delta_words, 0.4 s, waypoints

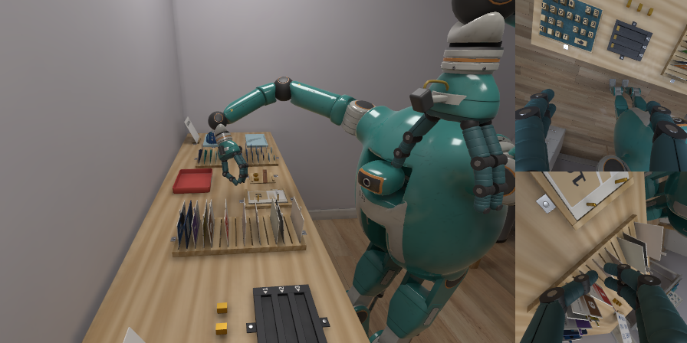R -69 440 935, 34 82 -47, 80 -51 -32, 8, tips 0 -13 146, 12 12 146, -12 12 146. L 267 173 381, 0 100 0, -34 0 94, 126, tips 0 75 145, 12 -74 147, -12 -74 147. Base. Camera 580, 0 40 92, 100 0 0

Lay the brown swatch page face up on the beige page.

R left 45 up 6 near 88 tipaway 11 ccw 15 tipleft 14 open 1t500500500i500500500m500500500 L up 1 B500500500
